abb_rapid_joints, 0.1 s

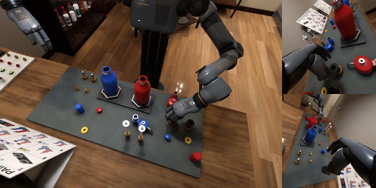R joints 32 81 -1 97 111 -90 -35, 532 -382 307, 0 0 -100, 51 86 0, 54, tips 17 11 124, 27 82 125, 6 82 125, -13 41 66. L joints 28 56 -19 104 82 -73 -28, 582 247 104, 0 0 -100, -51 86 0, 50, tips 17 -13 124, 27 -80 125, 6 -80 125, -13 -41 67. Torso joints 720. Base. Camera 910 147 704, -54 -13 -83, -28 96 4
T_ROB_R: MoveAbsJ [31.9,81.4,-1.3,97.2,111.5,-89.8,-34.7], vmax, fine, tool0;
T_ROB_R: g_MoveTo 54.3;
T_ROB_R: Set_thumb [16.7,11.2,123.7];
T_ROB_R: Set_index [26.8,82.1,124.6];
T_ROB_R: Set_middle [5.6,81.8,124.6];
T_ROB_R: Set_ring [-13.2,40.7,66.3];
T_ROB_L: MoveAbsJ [27.7,56.4,-19.0,103.6,81.7,-73.3,-28.1], vmax, fine, tool0;
T_ROB_L: g_MoveTo 50.3;
T_ROB_L: Set_thumb [16.9,-13.4,123.8];
T_ROB_L: Set_index [26.6,-80.1,124.7];
T_ROB_L: Set_middle [5.6,-80.2,124.7];
T_ROB_L: Set_ring [-13.1,-40.6,66.6];
Set_torso [720.0];
Set_base [0.0,0.0,0.0];

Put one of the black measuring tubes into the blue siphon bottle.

T_ROB_R: MoveAbsJ [32.0,81.4,-1.4,97.2,111.4,-89.8,-34.6], vmax, fine, tool0;
T_ROB_R: g_MoveTo 54.5;
T_ROB_R: Set_thumb [16.8,10.9,123.6];
T_ROB_R: Set_index [26.8,82.8,124.6];
T_ROB_R: Set_ring [-13.3,40.6,66.4];
T_ROB_L: MoveAbsJ [27.5,56.2,-19.2,103.4,81.5,-73.0,-28.4], vmax, fine, tool0;
T_ROB_L: g_MoveTo 50.7;
T_ROB_L: Set_thumb [17.0,-13.1,123.8];
T_ROB_L: Set_index [26.6,-80.8,124.7];
T_ROB_L: Set_middle [5.6,-80.4,124.7];
T_ROB_L: Set_ring [-13.3,-40.7,66.1];
Set_base [0.1,0.0,0.0];
